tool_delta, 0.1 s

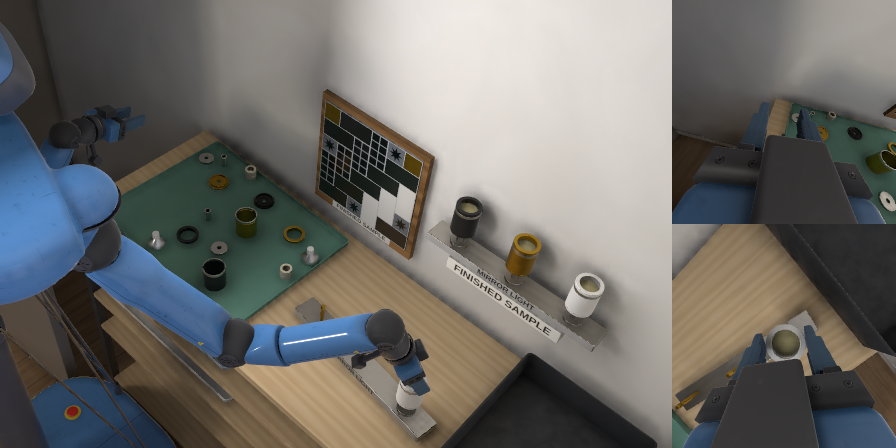R 279 1420 899, 42 90 12, 29 0 -96, 56. L -428 1340 1598, 55 32 77, 81 0 -58, 42. Base. Camera 1573, 5 73 68, 100 -8 0

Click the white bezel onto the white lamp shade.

R498500505500500500488 L500500500
